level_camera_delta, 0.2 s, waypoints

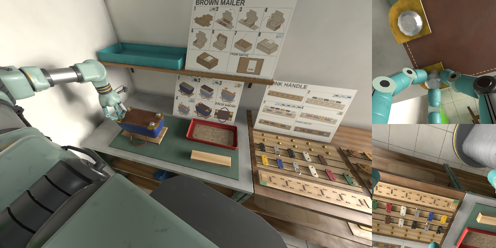R 456 291 7, 0 100 0, -86 0 51, 142, tips 0 -82 147, 71 41 146, -71 41 146. L -362 451 491, 0 100 0, 100 0 -8, 20, tips 0 18 147, 16 -10 146, -15 -8 146. Base. Camera 1408, 0 72 69, 100 0 0

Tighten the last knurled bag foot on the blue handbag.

R500500500t500500500i500500500m500500500 L500500500500577500486t500490496i489508494m512507494
